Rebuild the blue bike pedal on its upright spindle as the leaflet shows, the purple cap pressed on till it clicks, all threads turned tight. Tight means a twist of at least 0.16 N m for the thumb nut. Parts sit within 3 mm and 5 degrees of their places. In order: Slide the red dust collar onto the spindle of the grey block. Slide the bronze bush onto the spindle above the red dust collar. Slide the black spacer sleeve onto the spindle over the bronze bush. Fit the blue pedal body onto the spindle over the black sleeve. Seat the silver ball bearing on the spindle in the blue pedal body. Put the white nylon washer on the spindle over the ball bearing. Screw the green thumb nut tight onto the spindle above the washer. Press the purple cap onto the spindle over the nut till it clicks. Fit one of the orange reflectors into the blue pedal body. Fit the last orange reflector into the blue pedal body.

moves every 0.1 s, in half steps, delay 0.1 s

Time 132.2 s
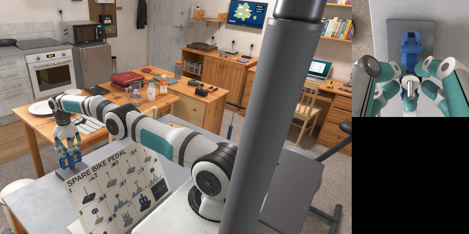C528 R384681484502600500498500400029t500477646i522493647m513518647r486518647l479493647e463601423

R504470498l499500500
R504456498
R506454499
R506468499
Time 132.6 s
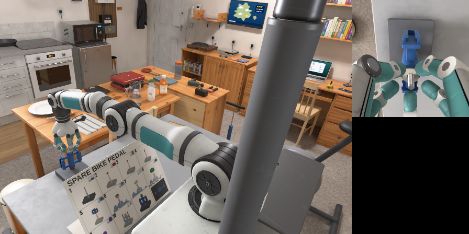C528 R383677484502600500498500400030t500477646i522493647m513518647r486519647l478493647e463597423

hold
hold
hold
Rt500499500i501500500m501501500r500501500
